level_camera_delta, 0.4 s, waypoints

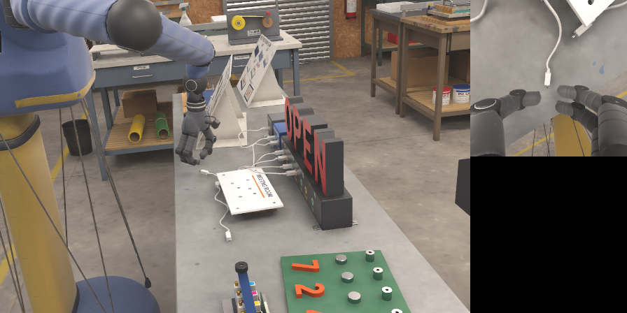R -170 625 1560, -7 100 5, -59 0 -80, 24, tips 0 -24 159, 15 23 160, -15 23 160. Base. Camera 673, -3 37 93, 100 8 0

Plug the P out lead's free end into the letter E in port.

R521548485500504500501i500500500m500500500 B500500500
